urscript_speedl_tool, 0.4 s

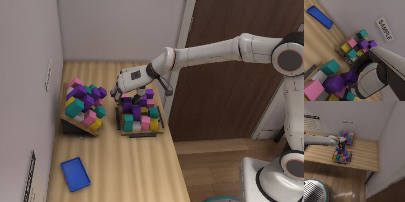R -13 777 875, -9 95 29, -98 -3 -20, 30, tips 21 41 176, 33 92 178, 9 92 178, -15 61 79, -31 60 72. Base. Camera 892, 8 66 75, 99 -12 0

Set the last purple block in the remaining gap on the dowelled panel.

speedl(in_tool([0.010, -0.001, 0.035, 0.00, 0.00, 0.00]), a=5)
rq_move(224)
set_thumb([-0.006, -0.071, 0.025])
set_index([0.005, 0.034, 0.011])
set_middle([0.003, 0.034, 0.014])
set_ring([0.000, 0.000, 0.000])
set_little([0.000, 0.000, 0.000])
set_base([0.000, 0.000, 0.000])
